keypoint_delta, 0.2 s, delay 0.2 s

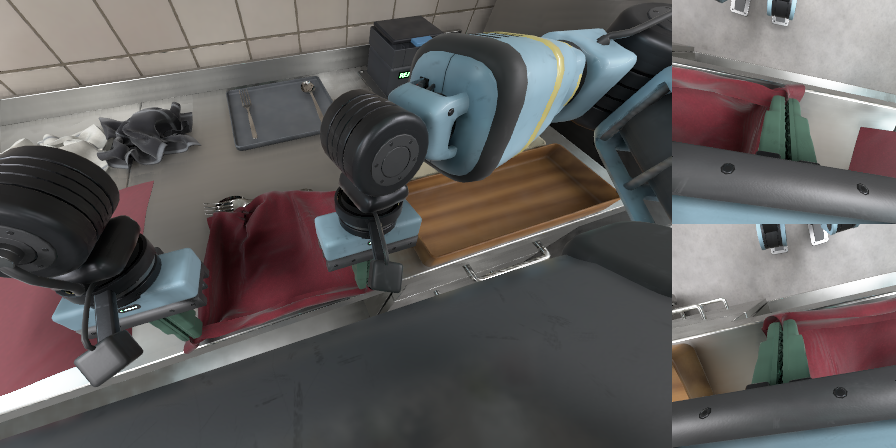R 42 341 126, 6 98 -21, -95 -1 -31, 2. L -192 342 57, 7 98 -20, -95 0 -30, 2. Base. Head -17 57. Camera 388, 0 84 54, 100 0 0

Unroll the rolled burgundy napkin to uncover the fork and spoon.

R503514488509498492500498489 L504514488503497491503497491 B500500500
